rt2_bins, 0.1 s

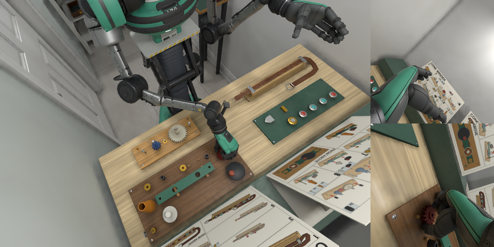R 562 -68 15, 16 -37 -91, 91 41 -1, 27, tips 15 16 124, 15 73 125, 6 44 70, -10 40 63, -21 39 57. L 486 260 391, 80 -60 -5, -60 -80 -2, 96, tips 15 12 123, 21 -106 124, 4 -106 125, -13 -107 122, -28 -104 102. Base. Camera 684 -247 770, -40 14 -91, 51 86 -9

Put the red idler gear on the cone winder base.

0 128 128 134 128 128 128 225 128 128 128 128 128 128 128 128 127 128 128 127 128 128 127 128 128 128 128 128 128 0 128 128 128 128 128 128 128 128 128 128 128 128 128 128 128 128 128 128
